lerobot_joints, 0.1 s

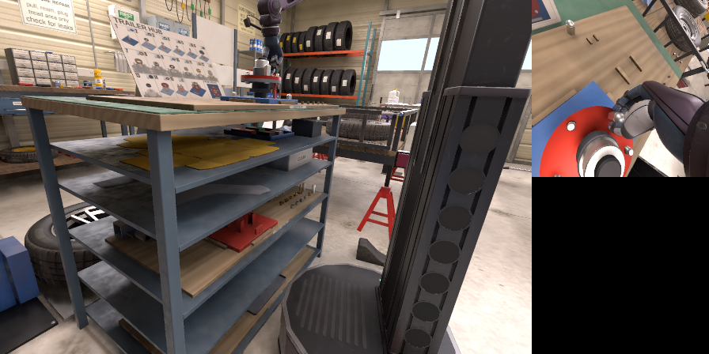R joints 72 47 -110 96 65 -73 156, 441 -228 980, 4 37 -93, -11 -92 -37, 18, tips 13 24 104, 20 54 106, 6 55 105, -8 34 51, -18 33 46. Torso joints 893. Base. Camera 131 707 891, 28 -91 -30, -95 -31 5
{"j1.pos": 71.7, "j2.pos": 46.9, "j3.pos": -109.7, "j4.pos": 96.1, "j5.pos": 64.6, "j6.pos": -73.0, "j7.pos": 156.1, "grip.pos": 23, "thumb_x.pos": 12.9, "thumb_y.pos": 23.6, "thumb_z.pos": 104.3, "index_x.pos": 20.1, "index_y.pos": 54.0, "index_z.pos": 105.5, "middle_x.pos": 5.9, "middle_y.pos": 54.7, "middle_z.pos": 105.0, "ring_x.pos": -7.7, "ring_y.pos": 33.5, "ring_z.pos": 50.8, "little_x.pos": -17.9, "little_y.pos": 33.2, "little_z.pos": 45.8, "t1.pos": 893.2, "forward.pos": 0.0, "left.pos": 0.0, "turn_left.pos": 0.0}

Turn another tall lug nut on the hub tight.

{"j1.pos": 73.0, "j2.pos": 46.1, "j3.pos": -111.5, "j4.pos": 95.4, "j5.pos": 67.7, "j6.pos": -72.7, "j7.pos": 163.5, "grip.pos": 33, "thumb_x.pos": 12.8, "thumb_y.pos": 19.0, "thumb_z.pos": 104.2, "index_x.pos": 20.0, "index_y.pos": 59.5, "index_z.pos": 105.4, "middle_x.pos": 5.8, "middle_y.pos": 60.9, "middle_z.pos": 105.0, "ring_x.pos": -7.4, "ring_y.pos": 33.6, "ring_z.pos": 51.4, "little_x.pos": -17.8, "little_y.pos": 33.3, "little_z.pos": 46.5, "t1.pos": 893.7, "forward.pos": 0.0, "left.pos": 0.0, "turn_left.pos": 0.0}
